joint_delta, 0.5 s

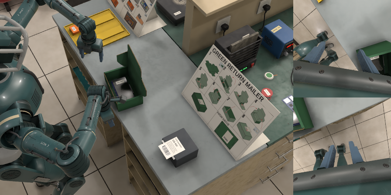R joints 130 55 -120 125 103 -77 63, 388 -219 992, 14 -1 -99, 1 -100 1, 35. L joints 113 41 -108 108 106 -85 118, 424 169 973, -2 3 -100, 81 -58 -4, 84. Torso joints 350. Base. Camera 247 -1022 2278, 21 54 -82, 93 -38 -1

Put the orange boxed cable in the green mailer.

R500500500500499500500500 L496735480486467435038500
